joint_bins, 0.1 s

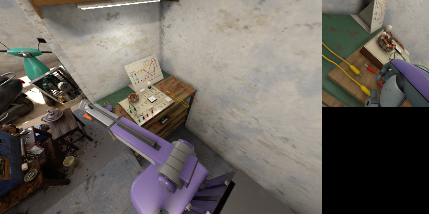R joints -15 84 219 -35 -97 104, 723 66 917, -7 -1 -100, -1 -100 1, 7, tips 18 29 104, 18 66 105, 6 36 87, -9 31 78, -18 32 70. Torso joints 697. Base. Head -42 50. Camera 14 120 1673, 48 -43 -76, -67 -74 0

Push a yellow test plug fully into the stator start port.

128 127 129 129 128 130 20 128 128 128 128 128 128 128 128 128 128 128 128 128 128 128 128 128 128 128 128 128
